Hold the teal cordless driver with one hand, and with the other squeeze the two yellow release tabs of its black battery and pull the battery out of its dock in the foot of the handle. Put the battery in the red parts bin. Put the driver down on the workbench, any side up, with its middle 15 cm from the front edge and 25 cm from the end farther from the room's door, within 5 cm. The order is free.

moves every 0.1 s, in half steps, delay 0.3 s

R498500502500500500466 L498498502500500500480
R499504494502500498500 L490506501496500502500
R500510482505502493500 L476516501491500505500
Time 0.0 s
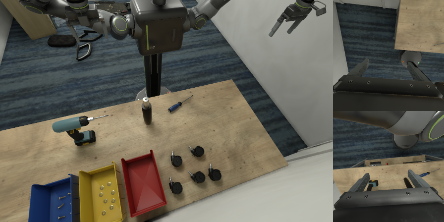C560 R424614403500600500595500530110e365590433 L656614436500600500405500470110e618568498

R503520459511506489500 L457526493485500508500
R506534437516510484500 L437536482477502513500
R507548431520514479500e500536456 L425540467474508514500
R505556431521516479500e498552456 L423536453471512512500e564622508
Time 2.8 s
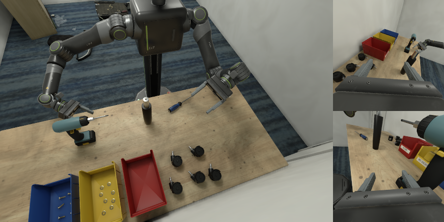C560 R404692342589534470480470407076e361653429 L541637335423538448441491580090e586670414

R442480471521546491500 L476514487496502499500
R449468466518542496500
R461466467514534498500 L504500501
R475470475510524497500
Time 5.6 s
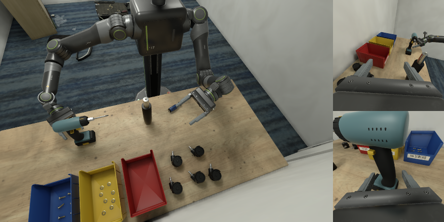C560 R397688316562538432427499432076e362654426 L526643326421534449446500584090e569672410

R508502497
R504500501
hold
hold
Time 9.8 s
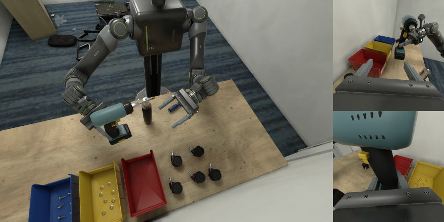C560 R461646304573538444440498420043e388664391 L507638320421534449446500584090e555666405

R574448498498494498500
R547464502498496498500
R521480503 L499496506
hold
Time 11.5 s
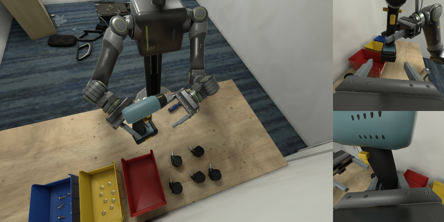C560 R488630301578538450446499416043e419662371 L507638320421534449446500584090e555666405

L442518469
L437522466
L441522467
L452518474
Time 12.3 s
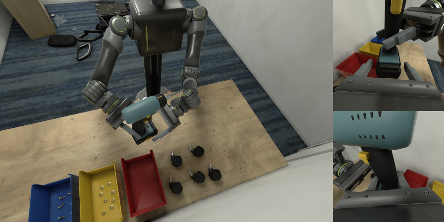C560 R488630301578538450446499416043e419662371 L486646307420534450447500585090e543658401

hold
hold
L501496506500500502460
L501496506500500502460
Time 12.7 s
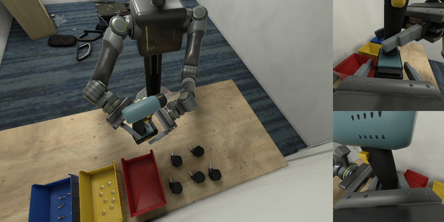C560 R488630301578538450446499416043e419662371 L485647306420534450447500585090e542656401

L503496508500500500460
L503496508
L501496506500500500460
L501496506500500500490
L501496506500500500490
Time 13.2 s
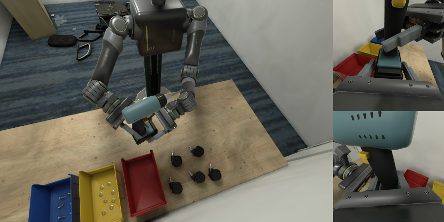C560 R488630301578538450446499416043e419662371 L485647306420534450447500585065e542656401

L501496506500500500490
L501498506500500500490
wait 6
L503502508
L503510508
L505520507
L505532507
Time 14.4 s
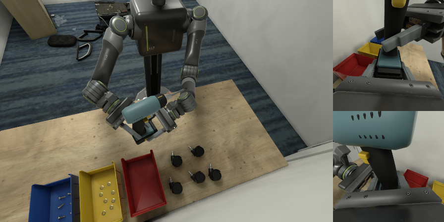C560 R488630301578538450446499416043e419662371 L485647306420534450447500585063e542657401

L507540509500500498500
L509548511
L511556511
R499492504 L507536511
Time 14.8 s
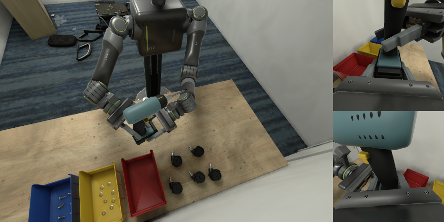C560 R488632301577539450446498416043e419663372 L485649306420532449447500585063e541659402

L503530510
L503524508
L503512508
hold
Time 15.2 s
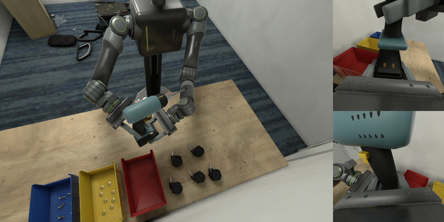C560 R488630301578538450446499416043e419662371 L486659307420534450447500585063e542663404

hold
hold
hold
L501494506
L499492506
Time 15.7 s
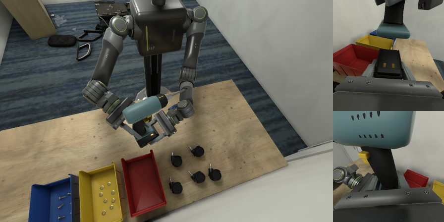C560 R488630301578538450446499416043e419662371 L486663307420534450447500585063e541665405

hold
hold
hold
R482498504
R458506501500502500500
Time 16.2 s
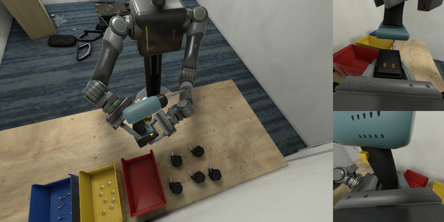C560 R488630301578538450446499416043e419662371 L486663307420534450447500585063e541665405

R427516497500504500500
R402526494502506498500 L499494508
R388538494502510498500 L502482514499506504500
R385546497502512498500 L503466524497514510500
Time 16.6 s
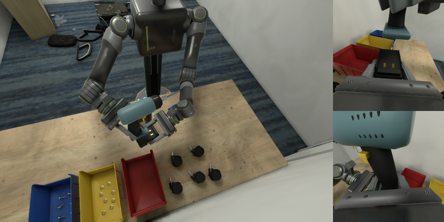C560 R482632300577538449445498416043e414662373 L486663307420534450447500585063e541665405

R389550498502514498500 L507442539494522517500
R391554500500514498500 L511422551493530521500
R392556504500514500500 L513410557491536525500
R388556504502514500500 L512406561491538527500
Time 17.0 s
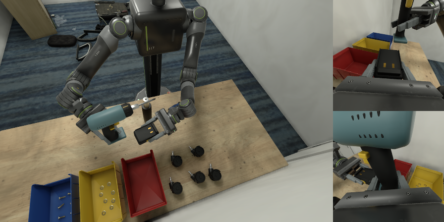C560 R453644298573537443438501422043e389660388 L486656312414527457455498589063e544665405

R387556502502516500500 L512408559491536527500
R385554503502516502500 L511414555491532525500
R386552505502516502500 L510434545494526519500
R386548507500518500500 L510456531496516513500
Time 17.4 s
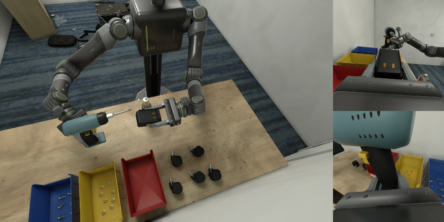C560 R428657298567537435430501429043e375657403 L489637323402507482481498598063e550660402

R384546507500520500500 L506476517497508506500
R382544509500520500500
R380540511500522500500
R379538514500526500500 L503496506500500502500
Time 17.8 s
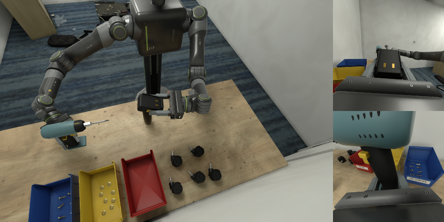C560 R405668298558537428422501437043e369654410 L490627329400497495495500600063e552657400

R382532519500528500500 L503496506
R382532523500530500500
R387534527500530500500
R397536527500528500500
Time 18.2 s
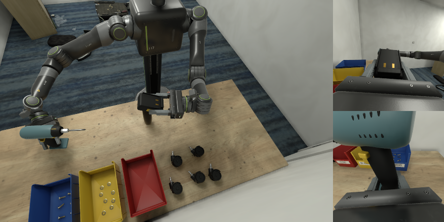C560 R377679299544537418412500452043e365651417 L490627329400497496496500600063e553656400

R425542526500522500500
R452544520500516500500
R479542513
R499532506500502500500 L503496506
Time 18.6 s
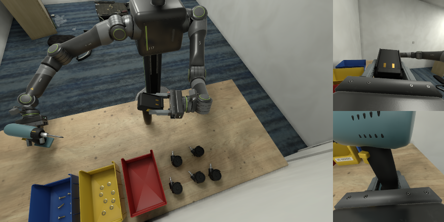C560 R351689304524538410403500474043e363653422 L490627329400497495495500600063e553656400

R505524505
R505516505
R505508507500500498500
R503508508
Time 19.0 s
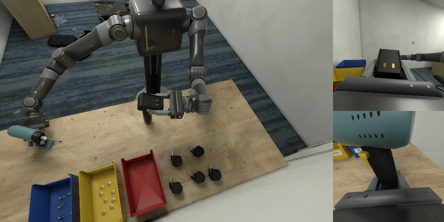C560 R348698305520538410403499478043e365658421 L490627329400497495495500600063e553656400

R503508506
hold
hold
hold
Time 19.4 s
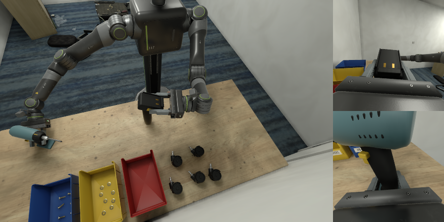C560 R348699306521537409402501478043e367660420 L490627330400497495495500600063e553656400

hold
L500498502
L500500502
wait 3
R502494504500500500500
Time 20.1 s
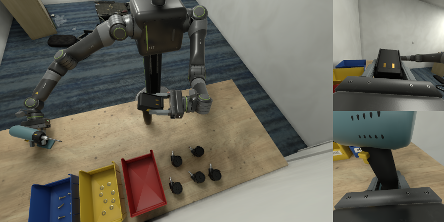C560 R348699306521537409402501478043e367660420 L490627329400497495495500600063e552656400

hold
R502494504
hold
hold
R503492508500500498500 L503496506
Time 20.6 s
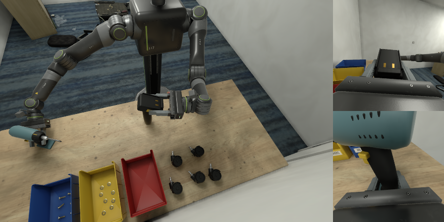C560 R348699305521537409402502478043e367660420 L490627329400497495495500600063e552656400

hold
hold
R502492504500500500500
R503492508
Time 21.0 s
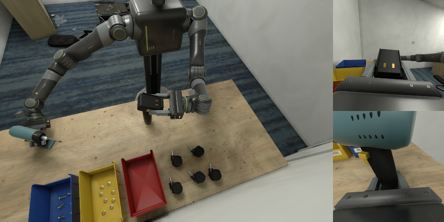C560 R348699306521537409402502478043e366660421 L490627329400497495495500600063e553656400

R503492508500500498500
hold
hold
hold
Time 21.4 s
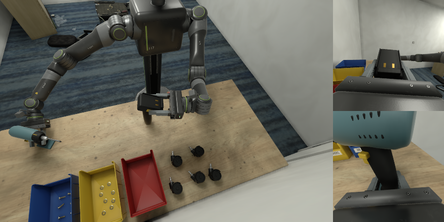C560 R348699306521537410402502478043e366659421 L490627329400497495495500600063e553656400

R505496505498500500540
R505496505498500500540
R503496506500500500540
R501496506500500500540
R501498506500500500532
